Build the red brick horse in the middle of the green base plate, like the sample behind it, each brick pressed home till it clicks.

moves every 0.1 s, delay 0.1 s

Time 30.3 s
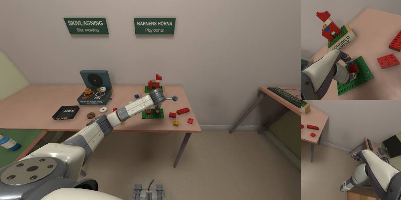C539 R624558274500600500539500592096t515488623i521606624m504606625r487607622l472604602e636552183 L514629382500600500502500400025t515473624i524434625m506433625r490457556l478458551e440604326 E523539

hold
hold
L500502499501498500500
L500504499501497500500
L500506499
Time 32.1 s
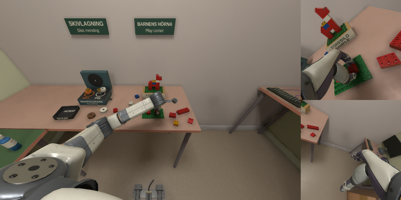C539 R624558274500600500539500592096t515488623i521606624m504606625r487607622l472604602e636552184 L514632383501600501505501400025t515474624i524434625m506433624r490457556l478458551e440605325 E523539

hold
L500506500t502478493i498511497m499510497
L500500500t500499500i500500501m500500501
L500499500t500502500i500498500m500498500
Lt500504500i500496500m500496500
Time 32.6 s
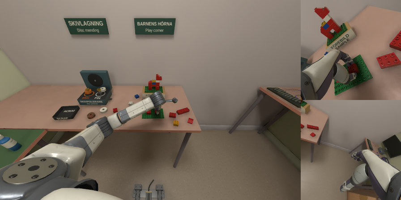C539 R624558274500600500539500592096t515488623i521606624m504606625r487607622l472604602e636552183 L513631382500600500505500400029t515476624i524432626m506432625r490457556l478458551e440605325 E523539

Li500496499m500496499
Lt500502500
Lt500502500i500499500m500501500r500502504l500501503
L500499500t500505500i500495500m500496501
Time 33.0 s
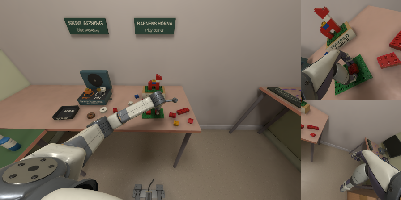C539 R624558274500600500539500592096t515488623i521606624m504606625r487607622l472604602e636552183 L513632382500600500505500400035t515479624i524429625m506428624r490457556l478458551e440605325 E523539

L500492500r500502507l501502506
L499484500i500496500r500500504l500501504
L492482500500499500500m500498500r500500504l500500503
L482484501500498500500l500500502e485492503
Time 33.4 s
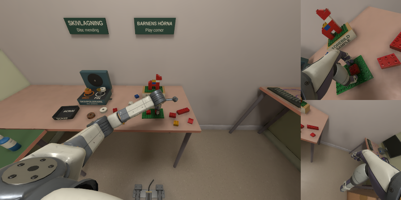C539 R624558274500600500539500592096t515488623i521606624m504606625r487607622l472604602e636552183 L513628382500600500505500400043t515483624i524424625m506425625r490459562l478460557e440604326 E523539

L468488503500497500500r500500502
L457491504500496500500r500500502
L448495504500495500500l500500501
L443497504500494500500r500501501
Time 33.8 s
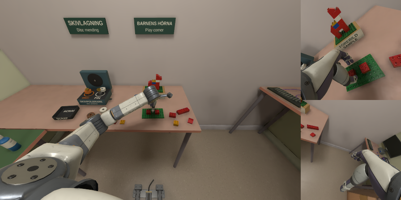C539 R624557274500600500539500592096t515488623i521606624m504606625r487607622l472604602e636552183 L500623382500600500510500400044t515483624i524424625m506424625r490459565l478460558e428601324 E523539

L440497504500493500500
L440498504500493500500l501501501e454487484
L440498504500492500500
L439498504500492500500
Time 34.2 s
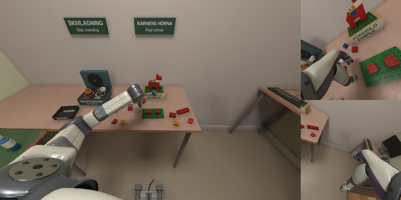C539 R624557274500600500539500592096t515488623i521606624m504606625r487607622l472604602e636552183 L476622384500600500519500402044t515483624i524424625m506424625r490460566l479461559e410597317 E523539

L440498504500493500500
L440498505500493500500
L444499504499494500500
L449500504499494500500
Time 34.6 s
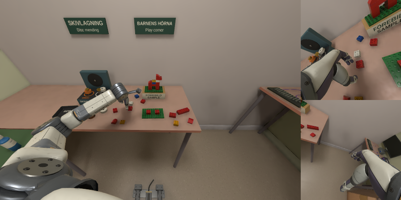C539 R624557274500600500539500592096t515488623i521606624m504606625r487607622l472604602e636552183 L453621386501600501529500404044t515483624i524424625m506424625r490460566l479461560e394589309 E523539

L457502503500495501500
L464504503500496501500
L474507502e485484489
L484509501500499500500
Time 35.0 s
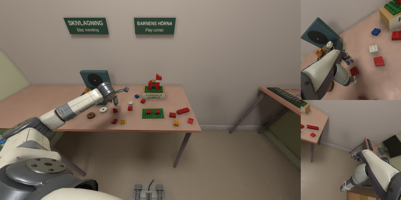C539 R624557274500600500539500592096t515488623i521606624m504606625r487607622l472604602e636552183 L436622387500600500534500406044t515483624i524424625m506424625r490460566l479461560e386582303 E523539

L493507500
hold
hold
L500500500
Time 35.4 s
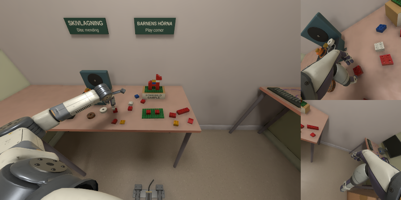C539 R624558274500600500539500592096t515488623i521606624m504606625r487607622l472604602e636552183 L433624387500600500535500406044t515483624i524424625m506424625r490460566l479461560e385581302 E523539

hold
L500505500
L501512500
L501518500t500497500i500501500m500501500
L501519500t501491499i499504500m500504499r500500498l500500498
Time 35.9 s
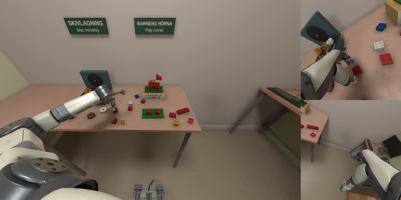C539 R624558274500600500539500592096t515488623i521606624m504606625r487607622l472604602e636552183 L434628387500600500535500406043t515483624i524424625m506424625r490460566l479461560e385582302 E523539

L501517500t500495500i500505500m500505500r499500500l500499500
L501512500t500497500i500504500m500504500r500500501l500500501
L500507500t499499501i500504500m500504501l500500501
Lt500498500i500504500m500504500
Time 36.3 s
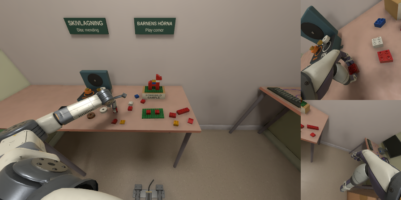C539 R624558274500600500539500592096t515488623i521606624m504606625r487607622l472604602e636552183 L434633387500600500535500406033t515477624i524429625m506429625r490460566l479461560e386585301 E523539

L500501500t500497500i500504500m500505500
Lt500496500i500504500m500505500
Lt500494499i500502499m500503499r500500499
Lt502478494i499510497m500509496r500500497l500500498
Lt504463485i498517494m499516492l501500497
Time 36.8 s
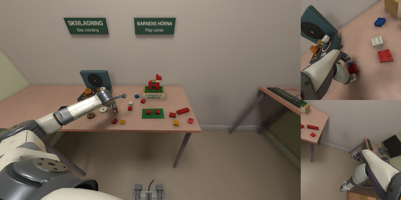C539 R624558274500600500539500592096t515488623i521606624m504606625r487607622l472604602e636552183 L434634387500600500535500406028t515476624i524433625m506433625r490460566l479461560e386585301 E523539

L500499500t505459482i497519494m499519491r500500497
L500493500t505460482i497521493m499520491r500500497l501499497
L502487499500501500500r500500497
L511482499500502500500r500500497l500500498
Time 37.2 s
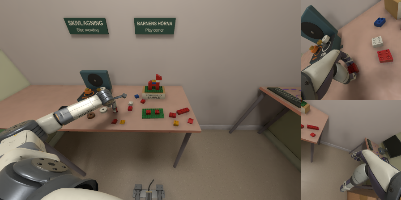C539 R624558274500600500539500592096t515488623i521606624m504606625r487607622l472604602e636552183 L434632387500600500535500406025t515473624i523433625m506433625r490460562l479460556e386584301 E523539

L522481498500503500500r500500497l500500498
L536484497500505500500
L546488496500507500500r500499497l500499498
L554491495500508500500
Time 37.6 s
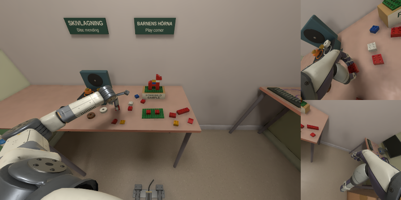C539 R624558274500600500539500592096t515488623i521606624m504606625r487607622l472604602e636552183 L444625386500600500530500405025t515473624i523433625m506433625r491460559l479460553e392588306 E523539

L557493495500509500500
L559495494500509500500t504461482r499499499l500499499
L558496494500509500500e537515522
L557496495500509500500e537511521
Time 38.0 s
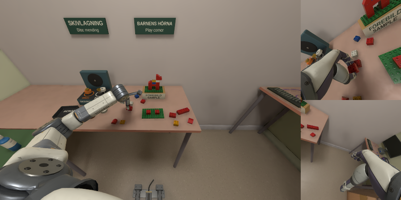C539 R624558274500600500539500592096t515488623i521606624m504606625r487607622l472604602e636552183 L466623384500600500518500402025t515473624i523433625m506433625r490459557l478459552e405596315 E523539

L555497495500509500500r500498499
L550499495500507500500
L544500496500506499500
L535502497500505499500
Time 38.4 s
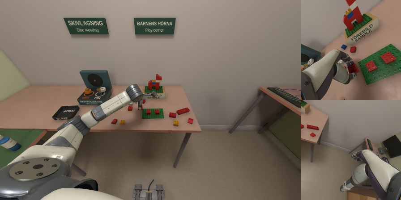C539 R624558274500600500539500592096t515488623i521606624m504606625r487607622l472604602e636552183 L487622382500600500508500400025t515473624i523433625m506433625r490457556l478458551e420600321 E523539

L527504498500504500500
L518508498500502500500
L509508499
L503506500
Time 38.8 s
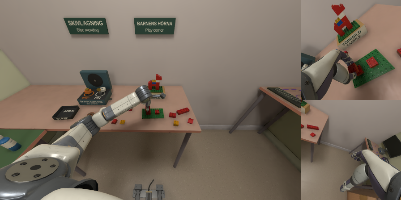C539 R624558274500600500539500592096t515488623i521606624m504606625r487607622l472604602e636552183 L497624381500600500503500400025t515473624i523433625m506433625r490457556l478458551e426602323 E523539

hold
hold
hold
L499502499500501500500
L499504499500502500500
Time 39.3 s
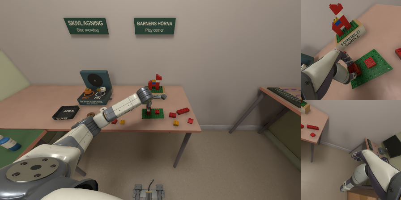C539 R624558274500600500539500592096t515488623i521606624m504606625r487607622l472604602e636552183 L498625381500600500503500400025t515473624i523433625m506433625r490457556l478458551e426602322 E523539

L499506500
L500506500
L500505500
hold
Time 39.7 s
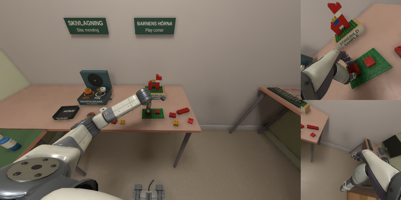C539 R624558274500600500539500592096t515488623i521606624m504606625r487607622l472604602e636552184 L497627381500600501501501400025t515473624i523433625m506433625r490457556l478458551e425603322 E523539

hold
L500507500
L500511500
L500513500
L500515500
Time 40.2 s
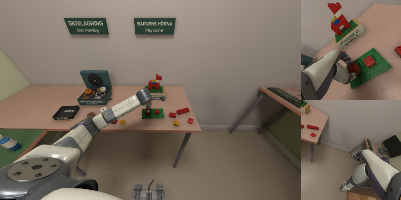C539 R624558274500600500539500592096t515488623i521606624m504606625r487607622l472604602e636552184 L497628382501600501502501400025t515473624i523433625m506433625r490457556l478458551e425603322 E523539

L500514500
hold
hold
L500506500t504469488i498516495m499516494
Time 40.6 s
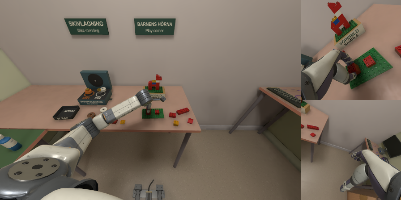C539 R624558274500600500539500592096t515488623i521606624m504606625r487607622l472604602e636552184 L497628382501600502502502400025t515473624i523433625m506433625r490457556l478458551e425604322 E523539

L500501500t501489498i499505499m500505499
L501500500t500501500i500499500m500499500
L500500500t500503500i500497500m500497500
Lt500503500i500495500m500496500
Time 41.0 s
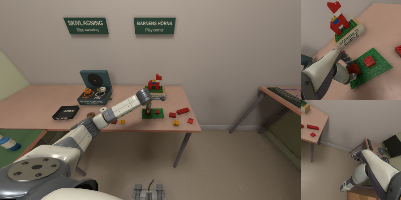C539 R624558274500600500539500592096t515488623i521606624m504606625r487607622l472604602e636552183 L497627381500600500501500400030t515476624i523431625m506431625r490457556l478458551e425603322 E523539

Li500497500
R500500500 Lt500503500i500499500
L500499500t500507500i500496500m500495500r500501502l500502504
L500492500t500505500r500502506l500501503
